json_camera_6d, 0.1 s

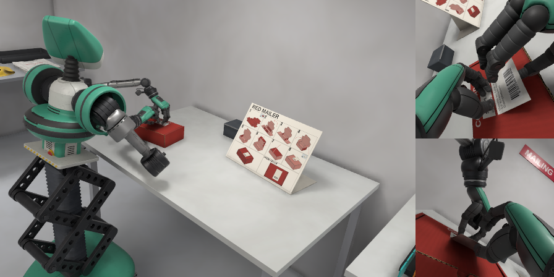R -284 -110 1941, 44 27 86, 39 -92 9, 34, tips 15 20 124, 24 69 125, 6 69 125, -10 40 66, -22 39 59. L -256 -97 2012, -6 91 41, -91 -21 34, 13, tips 17 -33 124, 23 -62 125, 7 -60 125, -10 -40 66, -21 -39 60. Base. Camera 858, 6 -91 -42
{"right": {"position": [-0.284, -0.110, 1.941], "rotation": [-0.811, -0.295, 0.505, 0.388, -0.917, 0.089], "gripper": 0.034, "thumb": [0.015, 0.020, 0.124], "index": [0.024, 0.069, 0.125], "middle": [0.006, 0.069, 0.125], "ring": [-0.010, 0.040, 0.066], "little": [-0.022, 0.039, 0.059]}, "left": {"position": [-0.256, -0.097, 2.012], "rotation": [-0.401, 0.359, -0.843, -0.914, -0.214, 0.344], "gripper": 0.013, "thumb": [0.017, -0.033, 0.124], "index": [0.023, -0.062, 0.125], "middle": [0.007, -0.060, 0.125], "ring": [-0.010, -0.040, 0.066], "little": [-0.021, -0.039, 0.060]}, "base": [0.000, 0.000, 0.000]}

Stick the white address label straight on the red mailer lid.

{"right": {"position": [-0.289, -0.108, 1.935], "rotation": [-0.812, -0.294, 0.503, 0.390, -0.916, 0.094], "gripper": 0.030, "thumb": [0.015, 0.025, 0.123], "index": [0.024, 0.069, 0.125], "middle": [0.006, 0.069, 0.125], "ring": [-0.010, 0.040, 0.066], "little": [-0.022, 0.039, 0.059]}, "left": {"position": [-0.257, -0.087, 2.017], "rotation": [-0.400, 0.356, -0.845, -0.914, -0.217, 0.342], "gripper": 0.015, "thumb": [0.017, -0.032, 0.125], "index": [0.023, -0.061, 0.125], "middle": [0.007, -0.061, 0.126], "ring": [-0.010, -0.040, 0.066], "little": [-0.021, -0.039, 0.060]}, "base": [0.000, 0.000, 0.000]}
